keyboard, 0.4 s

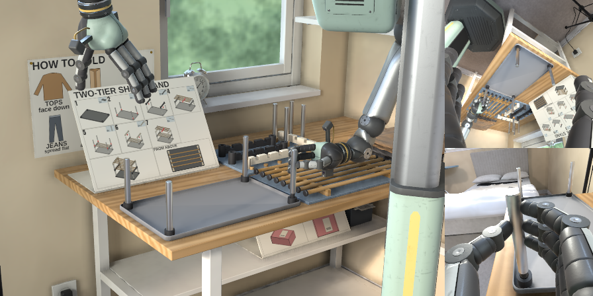R 200 550 1695, -82 0 -58, -58 3 82, 9, tips 0 -16 144, 23 10 146, 0 11 146, -23 12 146. L -209 262 1273, 12 96 24, -90 0 43, 126, tips 0 76 145, 23 -74 147, 0 -74 147, -23 -74 147. Base. Camera 666, 0 29 96, 100 -1 0

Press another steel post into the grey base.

R> f22 x9 thumb 0 1 -1 index 0 1 1
